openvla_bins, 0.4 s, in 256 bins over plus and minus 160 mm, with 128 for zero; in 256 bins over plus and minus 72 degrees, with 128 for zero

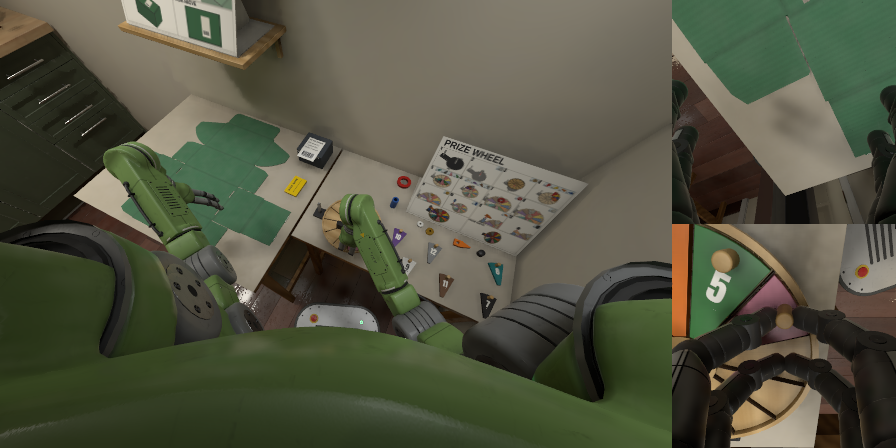R 50 70 790, -1 42 91, -41 83 -39, 7, tips 19 -10 147, 18 12 147, -18 6 144, -18 -6 144. L -455 -30 731, 0 43 90, 81 -53 25, 126, tips 18 74 147, 18 -74 147, -18 -74 147, -18 74 147. Base. Camera 794, 0 -43 -90

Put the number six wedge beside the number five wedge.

128 128 129 128 128 128 25 128 118 131 128 142 133 128 134 130 128 122 130 128 128 128 128 128 128 255 128 128 128 128 128 128 128 128 128 128 128 128 128 128 128
